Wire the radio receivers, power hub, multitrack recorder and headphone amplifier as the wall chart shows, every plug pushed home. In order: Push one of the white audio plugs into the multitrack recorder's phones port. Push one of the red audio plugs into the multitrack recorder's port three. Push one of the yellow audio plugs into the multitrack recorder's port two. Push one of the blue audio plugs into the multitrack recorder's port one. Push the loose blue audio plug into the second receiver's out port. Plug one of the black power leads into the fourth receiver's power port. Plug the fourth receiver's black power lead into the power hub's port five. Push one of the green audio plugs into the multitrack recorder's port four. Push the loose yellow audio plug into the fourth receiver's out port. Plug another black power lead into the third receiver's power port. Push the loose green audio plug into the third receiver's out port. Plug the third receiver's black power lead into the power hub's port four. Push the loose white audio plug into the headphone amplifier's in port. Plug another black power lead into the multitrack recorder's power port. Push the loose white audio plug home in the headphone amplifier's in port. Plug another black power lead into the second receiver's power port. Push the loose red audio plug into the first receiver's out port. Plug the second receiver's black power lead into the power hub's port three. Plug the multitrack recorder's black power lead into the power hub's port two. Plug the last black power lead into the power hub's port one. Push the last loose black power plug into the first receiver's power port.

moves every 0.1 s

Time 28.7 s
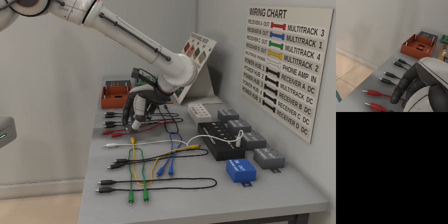C520 R462605484457590491466493594005t525548655i525586657m509562605r486557594l470555584e415501447

R492500500498499499500
R486502501497497498500
R483507501495497497500
R485513500496498498500
R491515499
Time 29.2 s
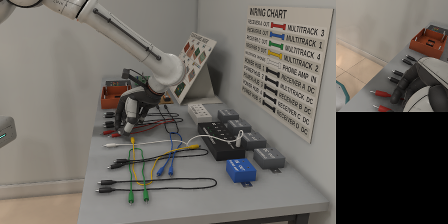C520 R456610484461591484462500593005t525548655i525586657m509562605r486557594l470555584e412496449

R495512498
R497507499
R498503499
hold
hold
